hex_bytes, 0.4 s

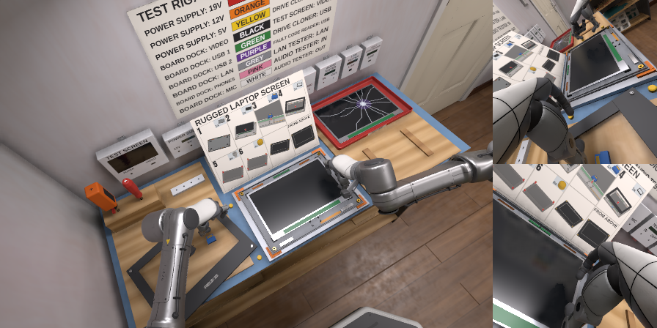R 211 872 459, -1 100 3, -43 -3 90, 27, tips 15 21 122, 17 81 124, 6 47 80, -11 43 72. L -185 847 311, 3 100 4, -70 5 -72, 27, tips 15 -21 122, 17 -81 124, 7 -47 80, -11 -44 71. Base. Camera 1726, -9 85 53, 99 10 0

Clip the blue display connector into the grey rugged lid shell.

800800800800800800BE98008008008008008008008008008008008007A399D86479C812B35BD5800800800800800800800800800800800800800800800
